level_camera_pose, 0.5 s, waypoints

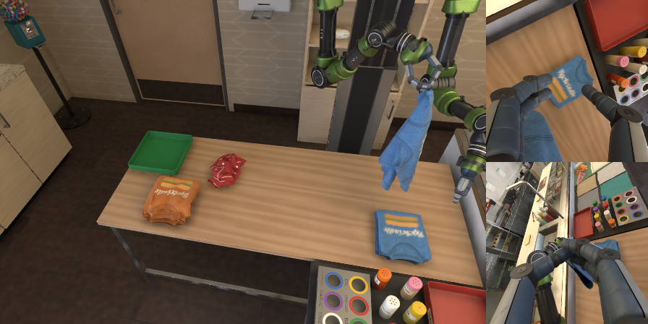R 532 597 846, 20 50 -84, -86 51 10, 0, tips 0 -2 140, 12 1 143, -12 8 145. L 669 907 661, -6 97 -25, -67 -22 -71, 41, tips 0 29 146, 12 -28 147, -12 -29 147. Base. Camera 1190, -4 73 68, 100 6 0
R633649462520550416414551510000t500500500i500500500m500500500 L667727415494597475433478429041t500500500i500500500m500500500 B500500500

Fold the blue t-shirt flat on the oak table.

R633649461t500519488i500487492m500479488 L668727415t500501500
